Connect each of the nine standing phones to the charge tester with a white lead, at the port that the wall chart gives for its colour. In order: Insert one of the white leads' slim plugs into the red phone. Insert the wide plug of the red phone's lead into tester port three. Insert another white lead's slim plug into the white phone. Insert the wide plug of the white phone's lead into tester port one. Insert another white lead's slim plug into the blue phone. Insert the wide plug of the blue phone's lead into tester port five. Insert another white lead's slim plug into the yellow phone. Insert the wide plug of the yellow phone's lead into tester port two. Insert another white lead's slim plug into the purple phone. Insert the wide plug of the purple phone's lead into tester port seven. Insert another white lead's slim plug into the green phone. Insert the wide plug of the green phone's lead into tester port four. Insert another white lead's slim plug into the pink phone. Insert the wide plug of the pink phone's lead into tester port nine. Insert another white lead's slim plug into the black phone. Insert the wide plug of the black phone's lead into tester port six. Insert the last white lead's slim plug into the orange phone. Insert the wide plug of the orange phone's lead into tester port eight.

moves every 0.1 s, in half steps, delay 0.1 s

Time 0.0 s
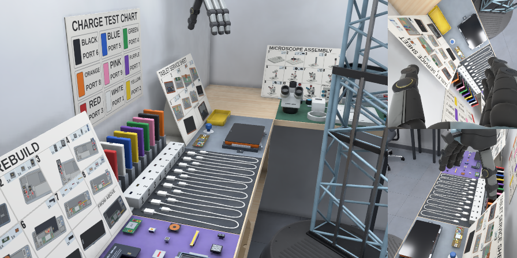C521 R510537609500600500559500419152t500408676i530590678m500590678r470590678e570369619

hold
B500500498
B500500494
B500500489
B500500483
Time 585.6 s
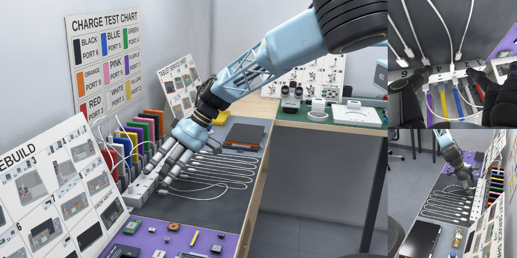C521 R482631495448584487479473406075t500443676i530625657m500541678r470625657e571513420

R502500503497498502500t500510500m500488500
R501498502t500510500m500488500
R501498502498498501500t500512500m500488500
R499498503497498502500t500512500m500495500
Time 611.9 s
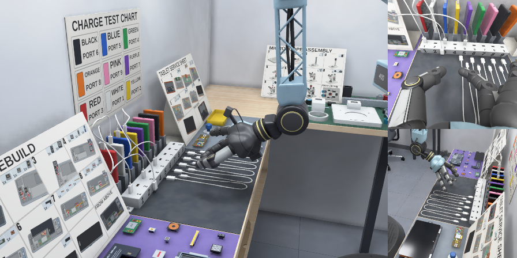C521 R509618492420556523528500596027t500474676i530625657m500524678r470625657e560464475

R472520438
R475518443
R486510467
hold
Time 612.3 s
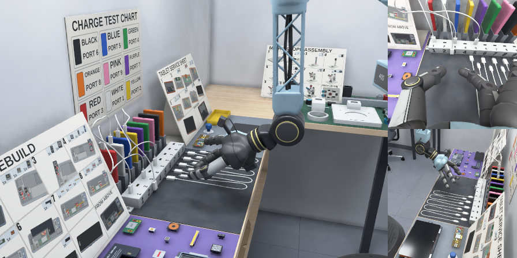C521 R504622480420556523528500596027t500474676i530625657m500524678r470625657e560467469

hold
hold
hold
R477500508
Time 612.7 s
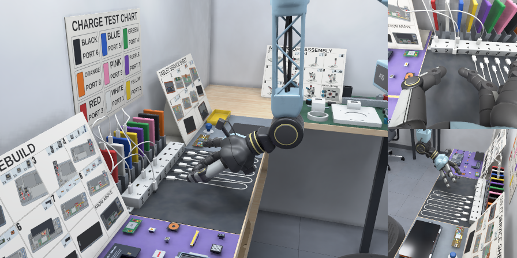C521 R503622479421556523528500596027t500474676i530625657m500524678r470625657e560468468

R454498517
R444498523e495500516
R445496524
R447496523
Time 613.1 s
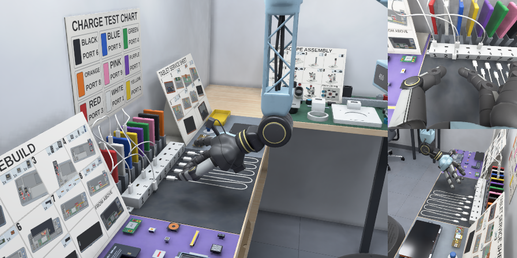C521 R496622482421556523528500596027t500474676i530625657m500524678r470625657e559468471

R447498523
R446498522
R449498520
R468498513
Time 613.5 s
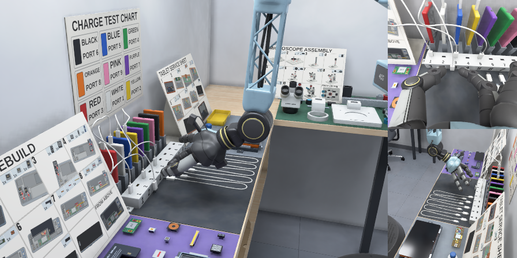C521 R484622486421556523528500596027t500474676i530625657m500524678r470625657e558469475

hold
R500498500
hold
hold
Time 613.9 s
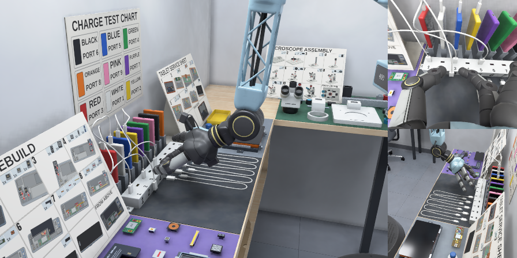C521 R480621488421556523528500596027t500474676i530625657m500524678r470625657e557469477

R481512506
R465522511
R469522511
R486510503
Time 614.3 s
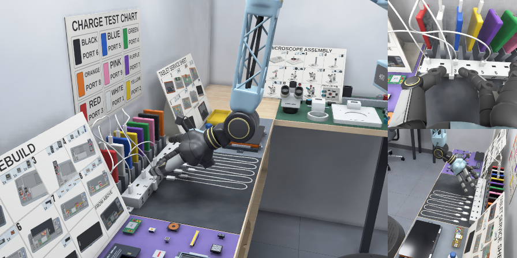C521 R476624489421556523528500596027t500474676i530625657m500524678r470625657e555472478

R496502500
hold
hold
hold
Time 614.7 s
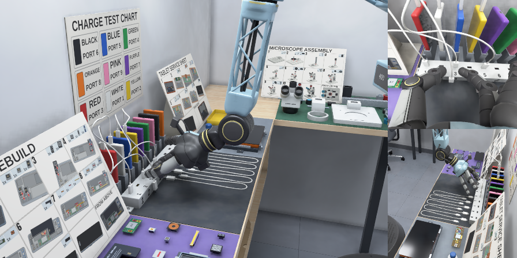C521 R474625490420556523528500596027t500474676i530625657m500524678r470625657e554474478

Rt500510500m500493501
Rt500513500
Rt500514499m500492500
Rm500490498
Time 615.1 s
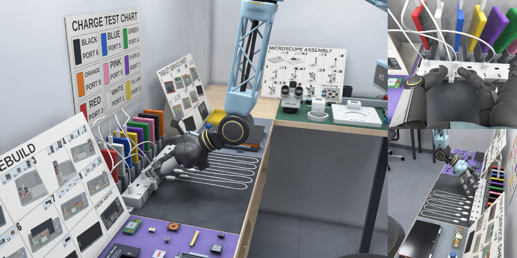C521 R474625490420556523528500596017t500480676i530625657m500520679r470625657e554474478

Rm500490498
hold
hold
hold
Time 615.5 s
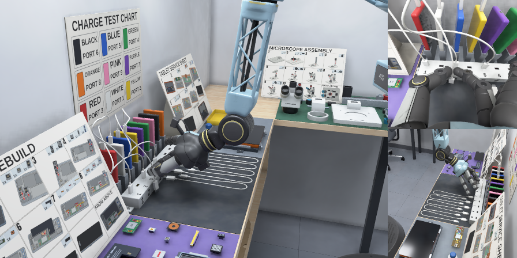C521 R474625490420556523528500596001t500488675i530625657m500512678r470625657e554474478

hold
R511480491e513480486
R521466484
R524474473
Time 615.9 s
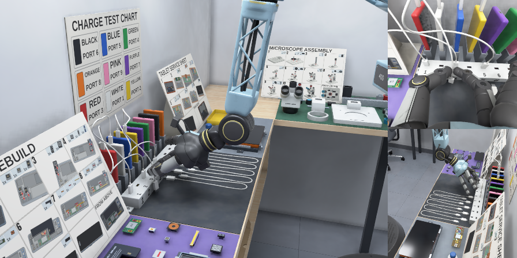C521 R474624489421556523528500596001t500487675i530625657m500512678r470625657e555473477

R520496470
R510504476
hold
hold
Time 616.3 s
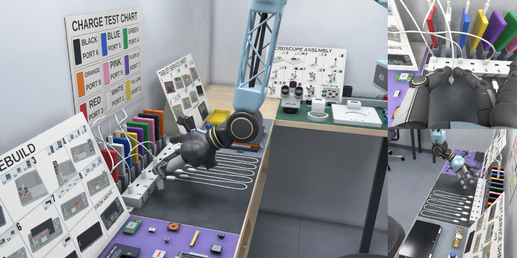C521 R478621483421556523527500596001t500487675i530625657m500512678r470625657e558469473

hold
hold
hold
hold
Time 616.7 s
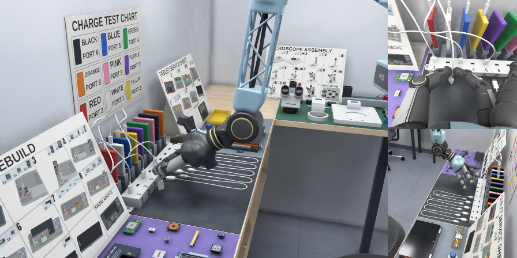C521 R479621484420556523528500596001t500487675i530625657m500512678r470625657e558470473

R507504508500494500500
R517508513500490500500
R520510519500488500500
R517508513500488500500
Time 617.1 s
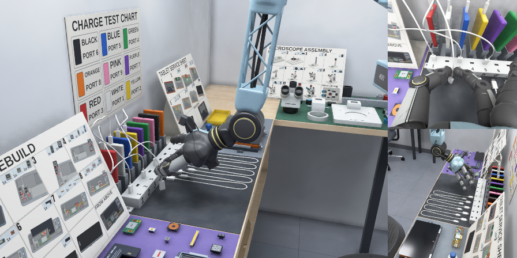C521 R480622485420556520524500597001t500487675i530625657m500512678r470625657e557470476

R511510507
R502512503
R490512503
R481510506
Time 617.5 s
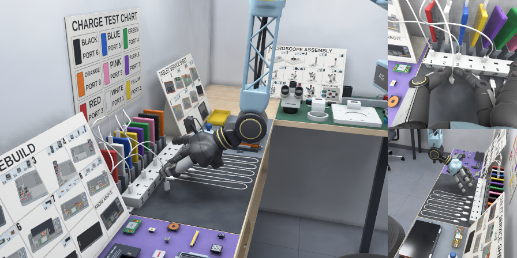C521 R482624487419556516519500598001t500487675i530625657m500512678r470625657e556471479

R476508507
R475508505
R475512505
R476514507
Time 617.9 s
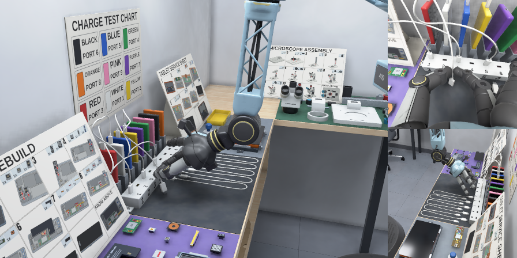C521 R477626488419556516519500598001t500487675i530625657m500512678r470625657e554474480

R476514507
R478514506e493516499
R486508503
hold
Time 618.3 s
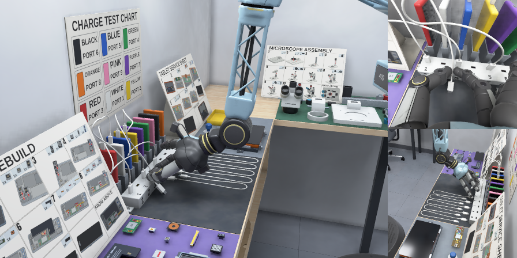C521 R472629489419556516519500598001t500487675i530625657m500512678r470625657e552477481

hold
Rt500498501m500501500
Rt500494501m500505500
Rt500489501m500509500
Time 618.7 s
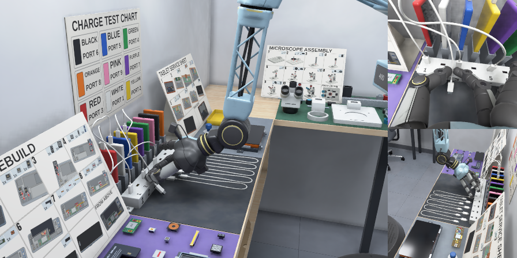C521 R472630489419556516519500598001t500487675i530625657m500512678r470625657e552478481

Rt500487500m500511500
R503498498m500509500
R519492496
R533486493t500498500
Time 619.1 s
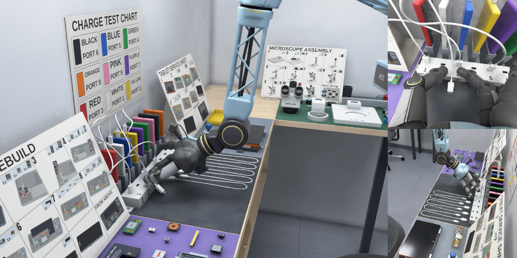C521 R472629489419556516519500598023t500476676i530625657m500522678r470625657e552478481

R541484491500502500500
R540488489500506500500
R539492487500508500500
R541494486500508500500
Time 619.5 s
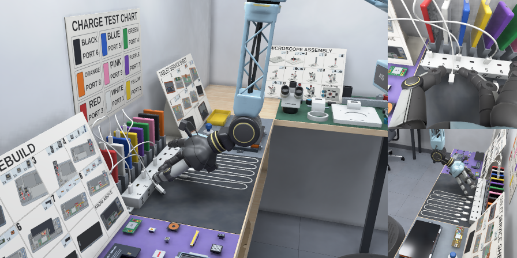C521 R480627487419556517521500598027t500474676i530625657m500524678r470625657e554474479

R541494486501508502500
R537494488501508502500e511492471
R523496492e509494479
hold
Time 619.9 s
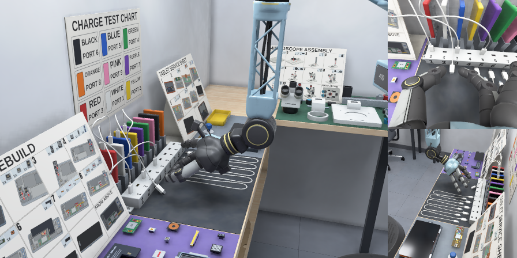C521 R488625485420556522526500596027t500474676i530625657m500524678r470625657e556472474

hold
hold
hold
R488508502497500486500t500502500m500499500
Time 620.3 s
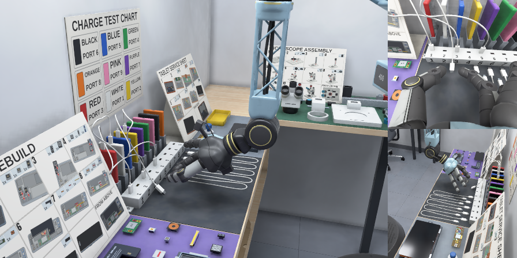C521 R489625484420556522527500596027t500474676i530625657m500524678r470625657e557472473

R476514507492502474500t500501500
R473514509491502468500t500506498i500497503m500491497r500498501
R476514507491500468500t500501500i500500501m500499500r500500499
R476512507491498468500t500502500m500498500r500501499
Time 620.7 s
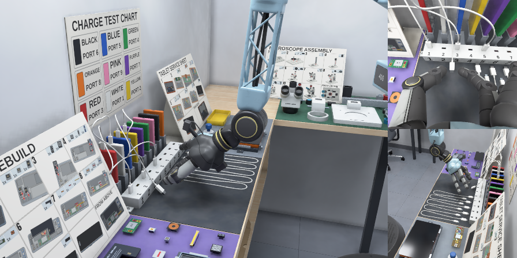C521 R486628485429568521528500596024t500475676i530624657m500522677r470624658e558468477

R478514510490498466500t500507498i500497503m500491497r500497502
R477514508490500466500t500500501i500500499m500501501r500501500
R476514507491500468500t500503499i500501499m500496499r500499501
R475514505491500468500t500497501i500503497m500505502r500502498
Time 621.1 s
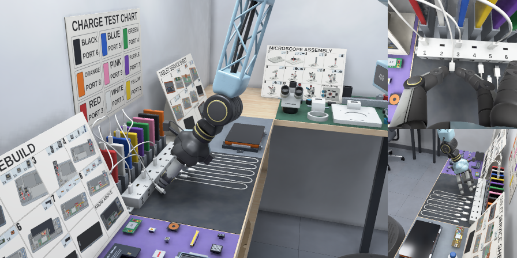C521 R481632487447583515527500596013t500480675i530622660m500516676r470623658e559466478

R478514506492500470500i500505496
R484514504496500481500r500504496
R490514503i500503497m500502501r500505496
R497512502
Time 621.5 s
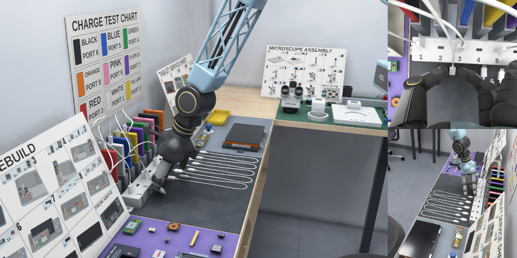C521 R477635487464593511527500596019t500478675i530624658m500520677r470620661e559471467

R497508502500500500500
Rr500501499
hold
R501500502
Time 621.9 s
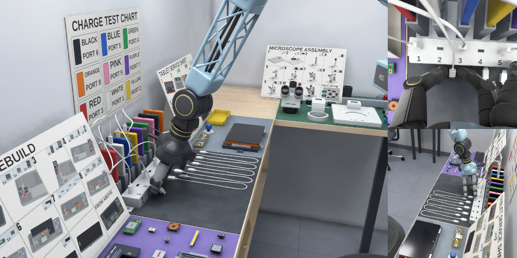C521 R476637488465593511527499596020t500477675i530625657m500521678r470625657e558474466

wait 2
Rt500503500m500497500
R501500502t500504500m500495500
Rm500495500
Rt500504500m500495500
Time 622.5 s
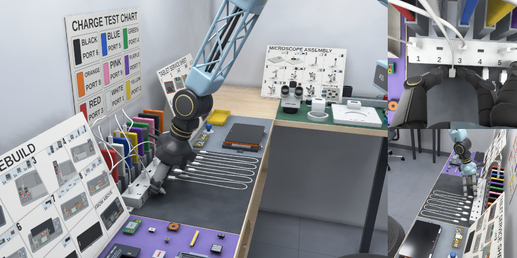C521 R476637488465593511527499596017t500479675i530625657m500519678r470625657e558474466

R500500500t500500501m500498499
Rt500507497i500496503m500487495r500497502
Rt500515494i500493506m500476489r500494505
Rt500520490i500493506m500470484r500493506
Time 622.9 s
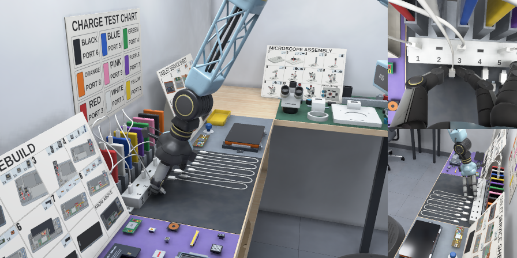C521 R476637488465593511527499596013t500480676i530624657m500516678r470624658e558474467

Rt500519491i500492506m500471485r500492506
Rt500520491i500492506m500470485r500492506
Ri500492506r500492506
Ri500492505r500492505
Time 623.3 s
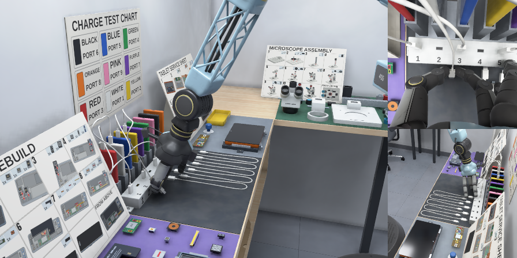C521 R476637488465593511527499596009t500482675i530615665m500515677r470615665e558474467

Ri500492505r500492505
Ri500492505r500492505
Ri500492505r500492505
Ri500492505r500492504
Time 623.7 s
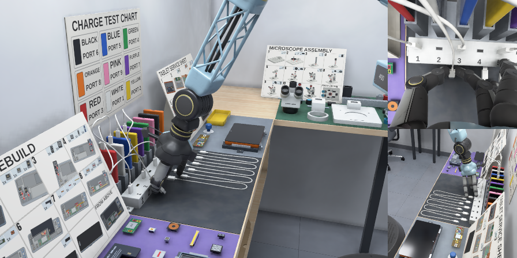C521 R476637488465593511527499596009t500482675i530609669m500515677r470606671e558474466

hold
Ri500492505
R499500498r500496501
R499494498
